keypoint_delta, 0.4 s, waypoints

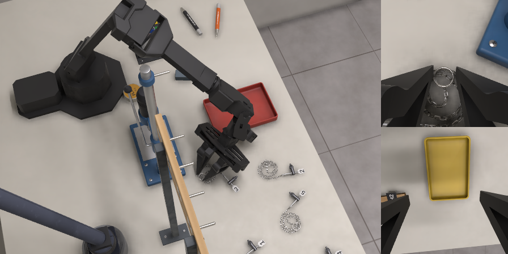R 277 1159 49, -5 100 3, -28 -5 96, 66. L -11 1266 564, -48 77 -43, -66 1 75, 21. Camera 1280, -3 88 48, 100 3 0

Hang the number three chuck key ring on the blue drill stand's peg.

R500500500500500500500500500 L503500501501500501501500501
